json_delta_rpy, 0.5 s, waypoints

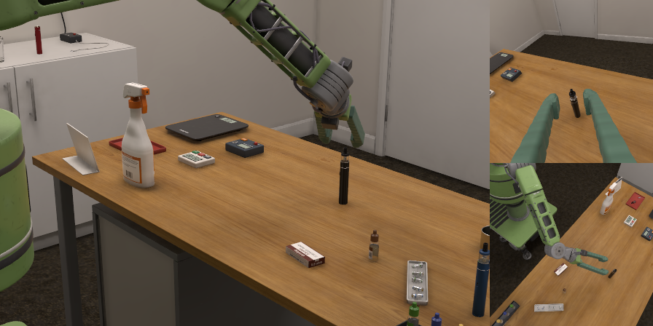R 929 -150 204, 66 48 -58, 56 -83 -5, 48. Camera -386 -1366 784, 61 72 -34, 76 -65 0

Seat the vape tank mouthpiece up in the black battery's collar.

{"done": true}
